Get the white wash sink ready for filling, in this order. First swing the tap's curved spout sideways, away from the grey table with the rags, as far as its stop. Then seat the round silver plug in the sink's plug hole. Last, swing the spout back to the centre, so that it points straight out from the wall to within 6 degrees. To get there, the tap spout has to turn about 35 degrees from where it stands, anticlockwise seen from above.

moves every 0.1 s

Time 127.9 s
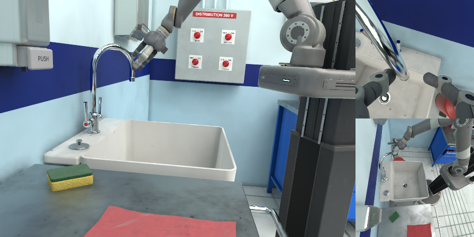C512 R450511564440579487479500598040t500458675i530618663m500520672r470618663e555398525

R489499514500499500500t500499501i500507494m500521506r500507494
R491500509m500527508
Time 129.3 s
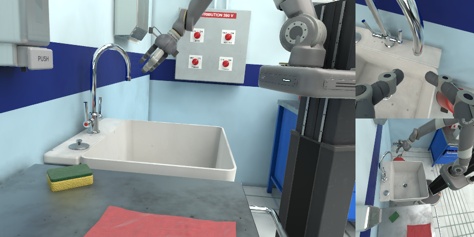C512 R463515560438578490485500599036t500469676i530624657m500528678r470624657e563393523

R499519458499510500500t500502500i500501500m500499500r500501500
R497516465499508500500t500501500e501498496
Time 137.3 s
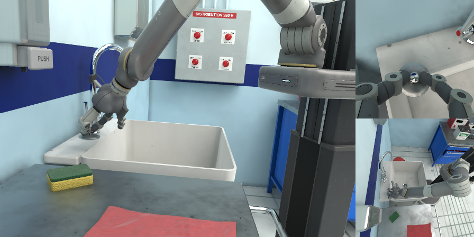C512 R431561469444579525541500591014t500480675i530622659m500517677r470622659e533433434

hold
Re498498503
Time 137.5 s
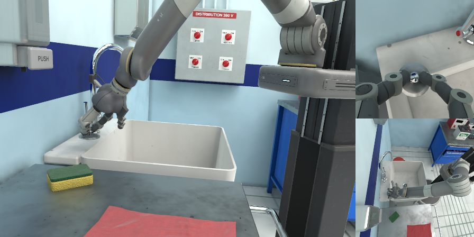C512 R431561469444579526541500591014t500480675i530622659m500517677r470622659e533433434

hold
Re498498504
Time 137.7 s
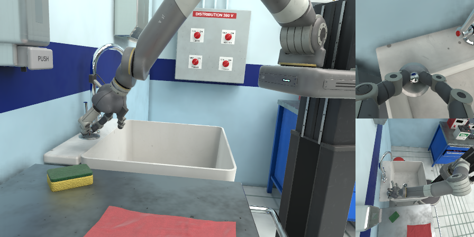C512 R431561469444579526541500591014t500480675i530622659m500517677r470622659e533432435

Re498497506
Re497496507
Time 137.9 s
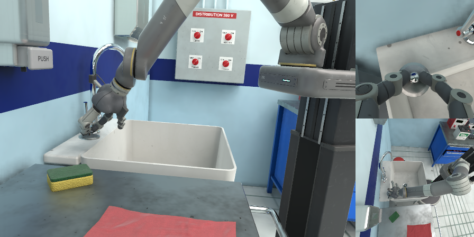C512 R431561468444579525541500591014t500480675i530622659m500517677r470622659e532432436

Re496495509
Re495493513
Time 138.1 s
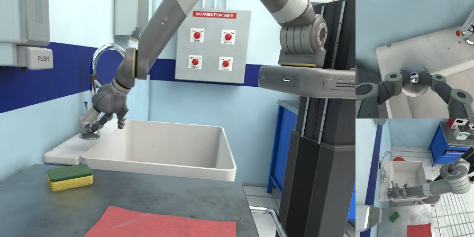C512 R431561469444579526541500591014t500480675i530622659m500517677r470622659e532431438

Re492492519
Re491491523
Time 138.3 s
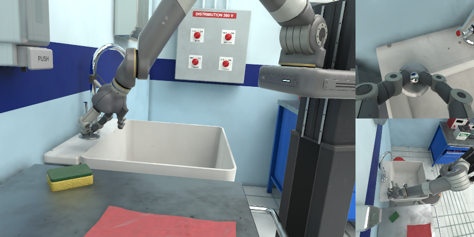C512 R431561469444579526541500591014t500480675i530622659m500517677r470622659e530429442

R506501504e493491520
R515504509500501500500e498493511
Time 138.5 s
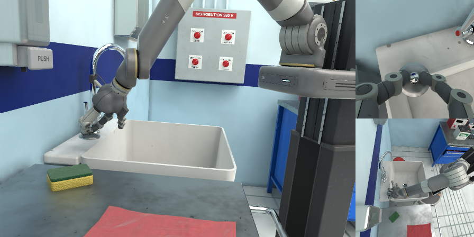C512 R432562469444579526541500591014t500480675i530622659m500517677r470622659e528427446

R526509517500503500500e499493511
R536514523500504500500e495491521
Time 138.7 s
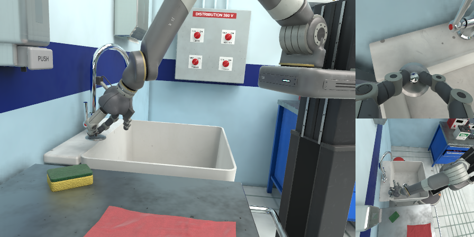C512 R438563472444579527543500590014t500480675i530622659m500517677r470622659e528425448

R539519528500504500500
R539523528499504500500
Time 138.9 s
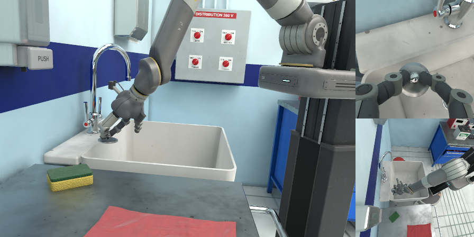C512 R446567479445578529546500589014t500480675i530622659m500517677r470622659e526424455

R537528526499505500500
R534532525500505500500
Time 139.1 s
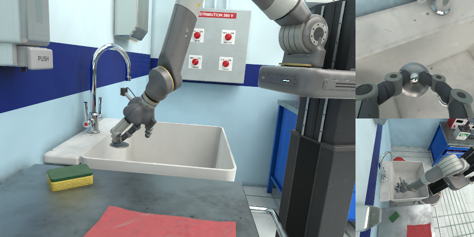C512 R455573485446579530549500587014t500480675i530622659m500517677r470622659e523425460

R529537525500504499500
R526541524500504499500
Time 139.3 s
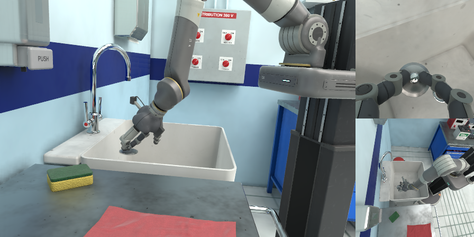C512 R461581490447579532552500586014t500480675i530622659m500517677r470622659e518430464

R523543522500504500500
R522544521500503500500
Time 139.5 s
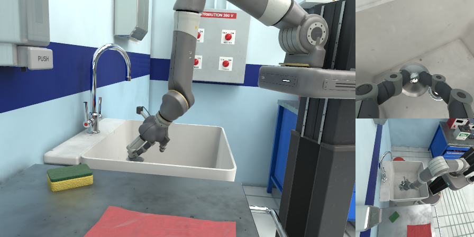C512 R466591495448579534554500584014t500480675i530622659m500517677r470622659e514438467

R521545521500503500500
R520545522500504500500
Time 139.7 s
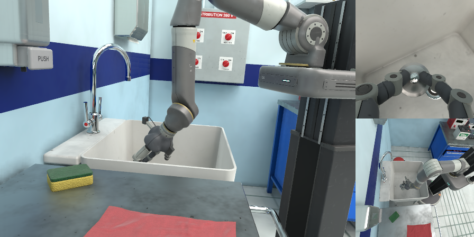C512 R471601500449579535556500583014t500480675i530622659m500517677r470622659e509448470

R520545521500504500500
R520546520500503500500
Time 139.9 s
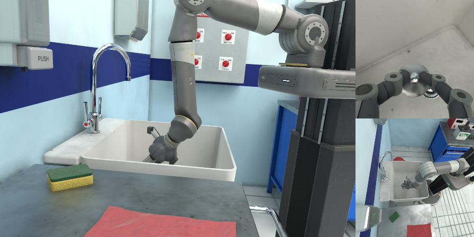C512 R475611504450579536559500581014t500480675i530622659m500517677r470622659e506458473

R520546520500503500500
R519546520500503500500
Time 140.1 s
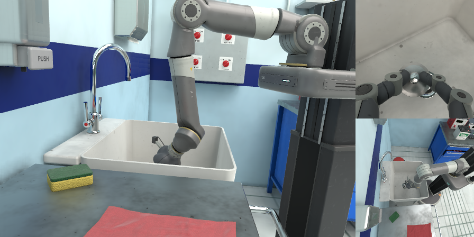C512 R480622509451579538561500579014t500480675i530622659m500517677r470622659e504469476

R516544517500502500500
R512542513500502500500
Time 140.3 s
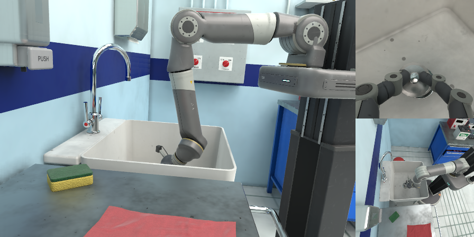C512 R483632513452579539562500578014t500480675i530622659m500517677r470622659e504480479

R508535508
R504525504
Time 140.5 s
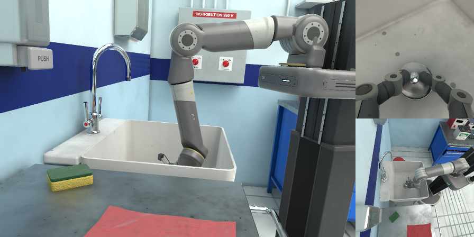C512 R485640515452578539563500578014t500480675i530622659m500517677r470622659e504488481

R501513501
R500504500
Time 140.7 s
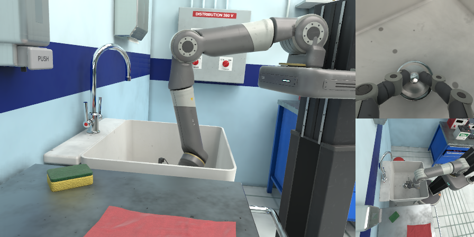C512 R486643515452578539563500578014t500480675i530622659m500517677r470622659e505492481

hold
hold
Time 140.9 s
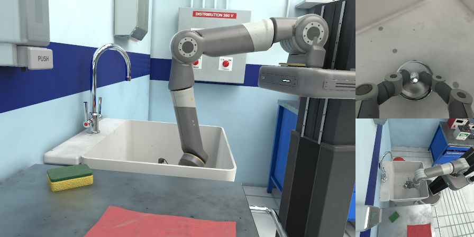C512 R486644515452578539563500578014t500480675i530622659m500517677r470622659e505492481

R500505501
R500511501
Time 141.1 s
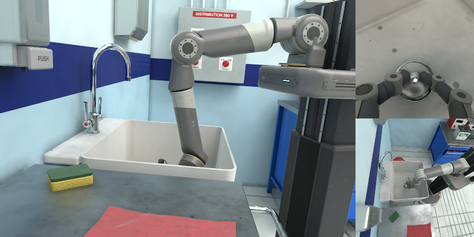C512 R486645515452579539563500578014t500480675i530622659m500517677r470622659e505492481

R500513501
R500511501
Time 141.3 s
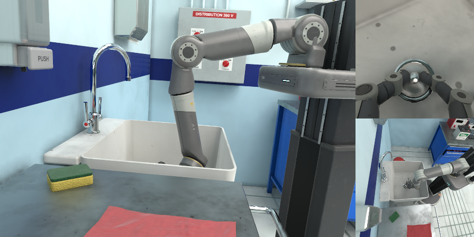C512 R486648516452579539563500578014t500480675i530622659m500517677r470622659e505495482

R499508501
R500506501
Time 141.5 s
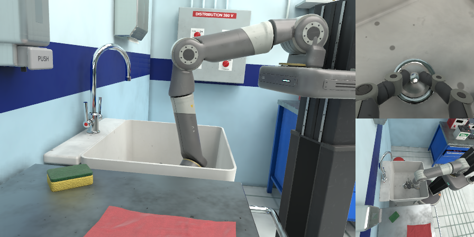C512 R485649516452578539563500578014t500480675i530622659m500517677r470622659e506497482

R501504500
hold
hold
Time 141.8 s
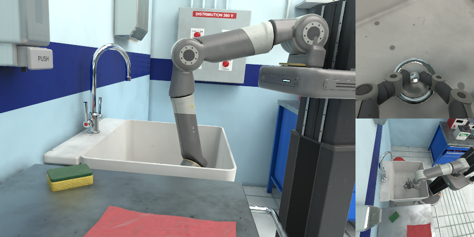C512 R485650516452578539563500578014t500480675i530622659m500517677r470622659e506498482

Re500502506
Re499501519
